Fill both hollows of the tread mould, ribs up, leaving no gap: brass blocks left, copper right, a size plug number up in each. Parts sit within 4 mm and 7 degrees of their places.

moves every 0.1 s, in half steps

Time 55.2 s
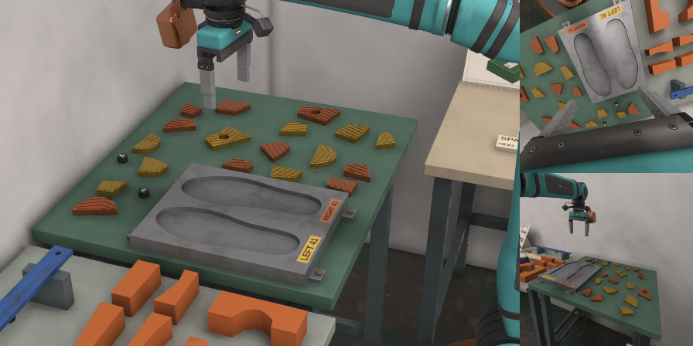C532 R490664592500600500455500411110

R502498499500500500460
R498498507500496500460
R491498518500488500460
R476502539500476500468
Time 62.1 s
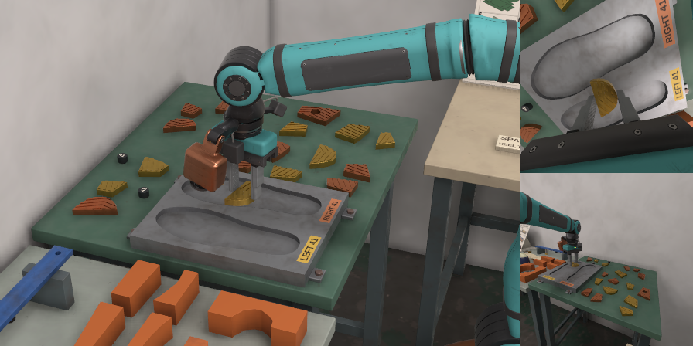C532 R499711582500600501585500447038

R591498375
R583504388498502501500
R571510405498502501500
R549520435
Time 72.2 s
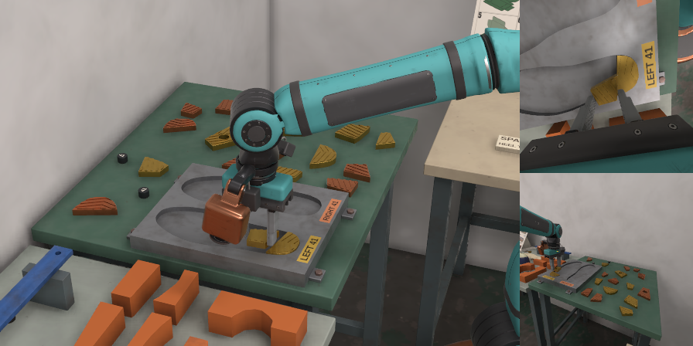C532 R503718559500600500593500463041

hold
hold
R503496501
hold
hold
R503498501
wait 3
R501498502
R501500502
R501504502
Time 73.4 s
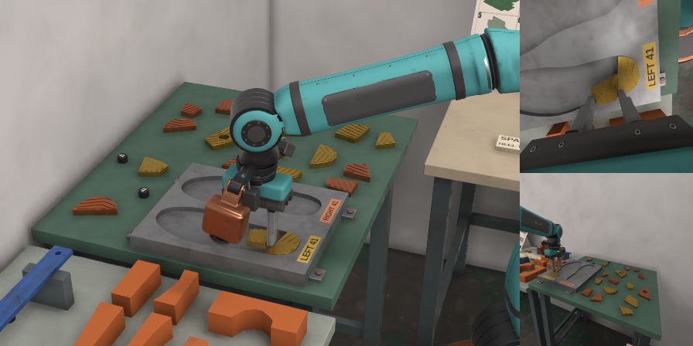C532 R503719559500600500593500463041

R502508499
R502510499
R502510499
R503508497
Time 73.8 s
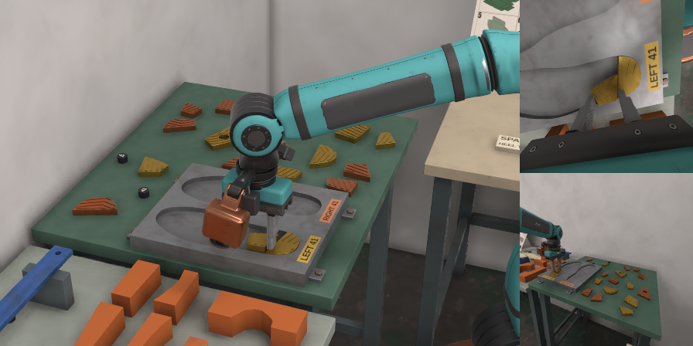C532 R503721559500600500593500463041

hold
hold
hold
hold
R502498499500500500510
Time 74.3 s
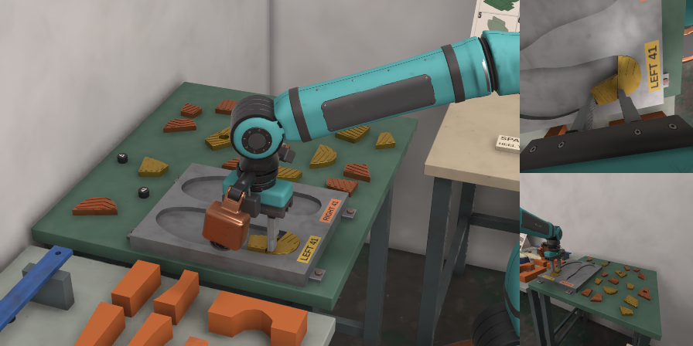C532 R504721559500600500593500463041

R502498499500500500507
hold
hold
R503494501
R503486501
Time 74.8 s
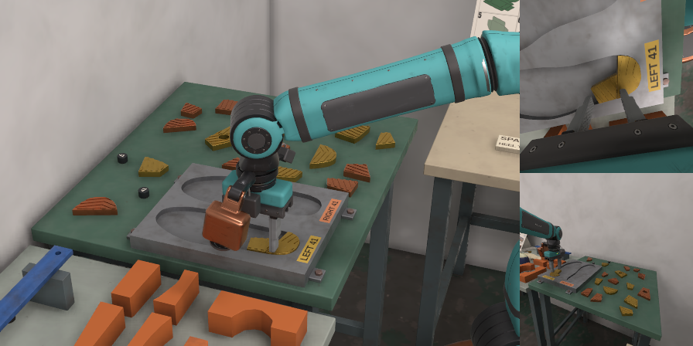C532 R504721559500600500593500463048

R504478505
R504472513
R509470535
R513470561
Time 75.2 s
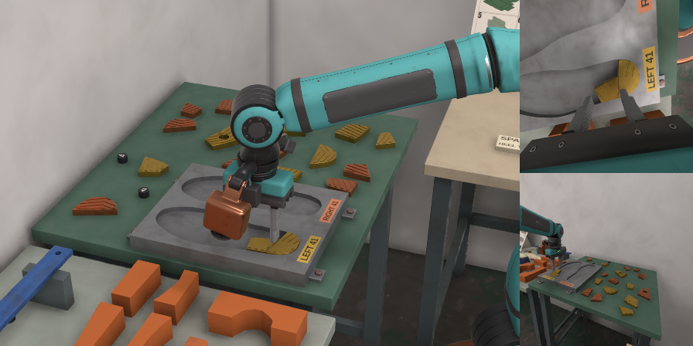C532 R504717562500600500593500463048

R518472593500500500520
R522478619
R526484637
R527490647
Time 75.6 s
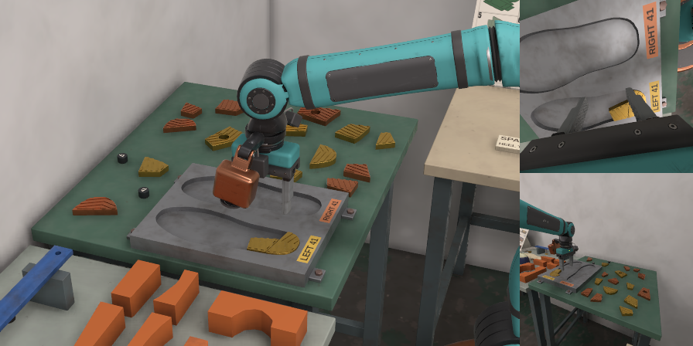C532 R507714581500600499593500463068

R528494650
R528498650
R528502650
R528508650
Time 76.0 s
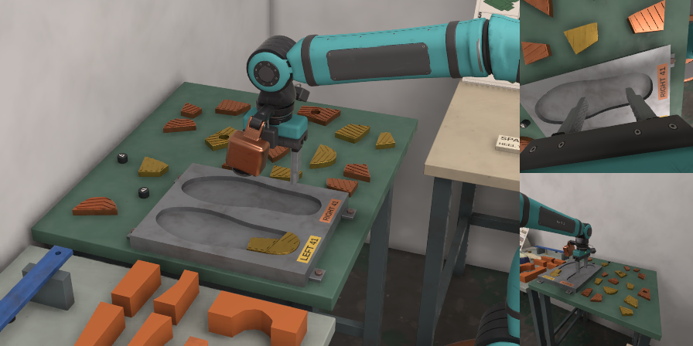C532 R511714602500600499593500463068

R527514640
R524520624
R518526593
R512534557
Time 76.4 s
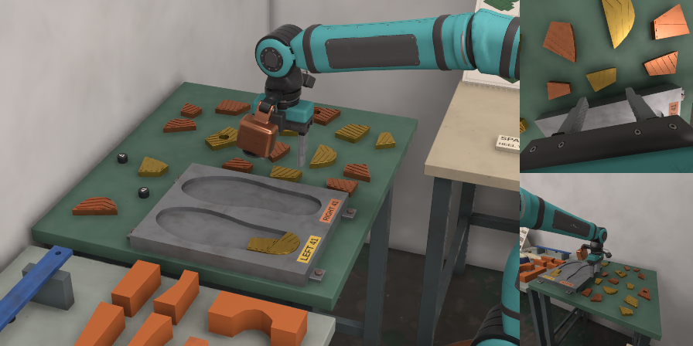C532 R515717623500600499593500463068

R506536525
R502530508
R503520501
hold
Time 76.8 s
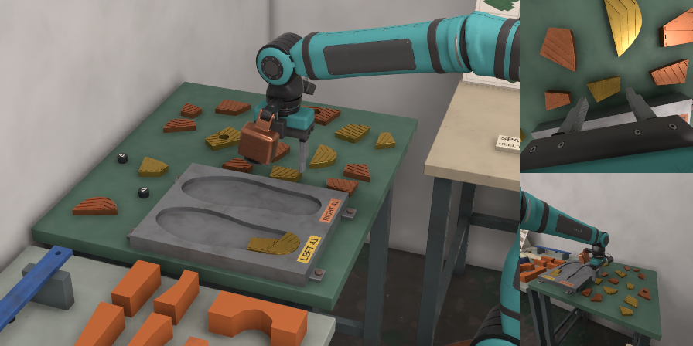C532 R515722627500600500593500463068

hold
hold
hold
R501510497
R501522497
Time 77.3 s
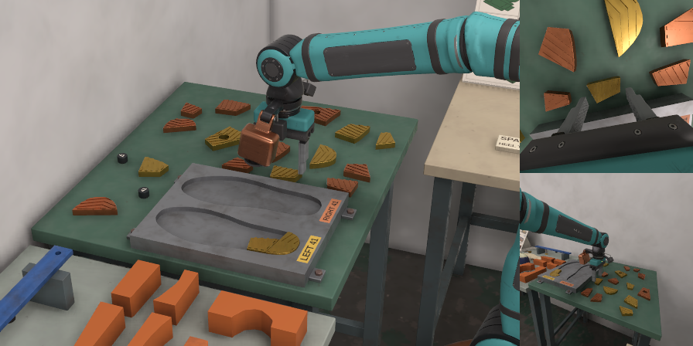C532 R515723627500600500593500463068

R499526498
R502522499
R502514499
R502506499500500500460
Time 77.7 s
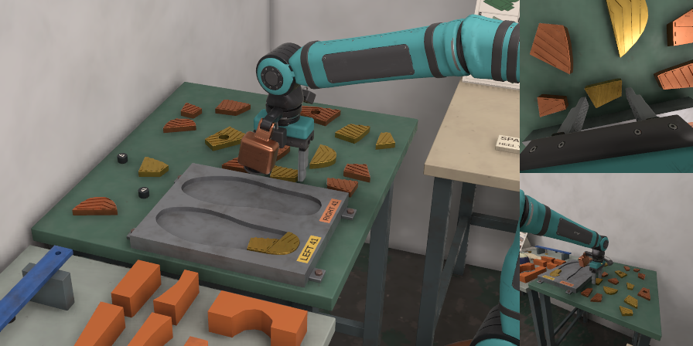C532 R515727627500600500593500463068

R502500499500500500460
R502498499500500500460
R502498499500500500490
R501496497500500500490
R501482496500500500490
R498462488
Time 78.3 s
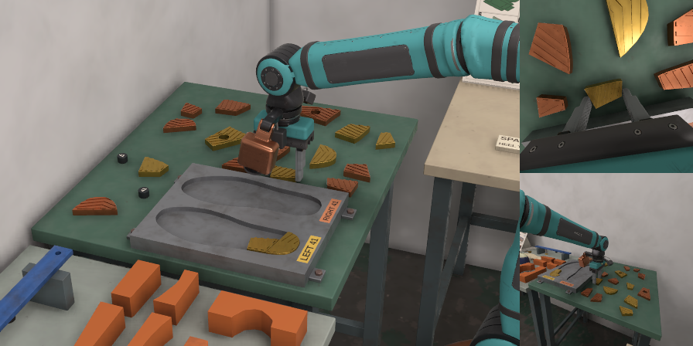C532 R515727626500600500593500463056

R494440466
R491426438
R484424400
R478432369
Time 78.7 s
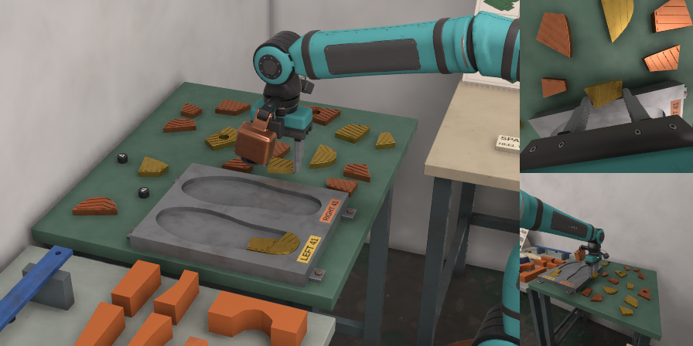C532 R514717618500600500593500463056

R473448345
R472462335
R472478331
R473490332
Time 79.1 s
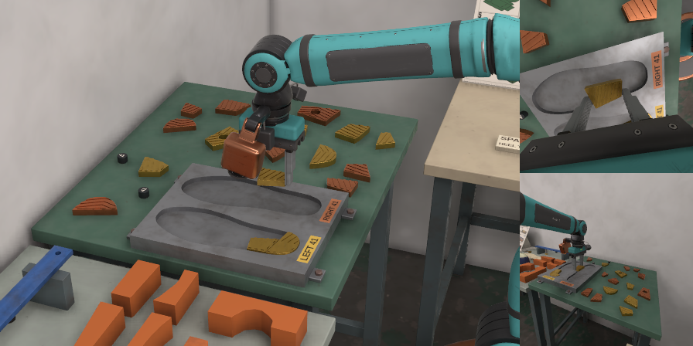C532 R509710593500600501593500463056

R475504346
R479516371
R485530412
R493538450
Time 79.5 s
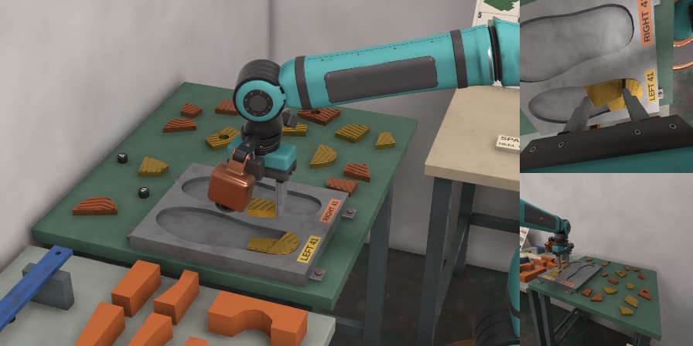C532 R505712571500600501593500463056

R498538480
R500528494
R501514497
hold
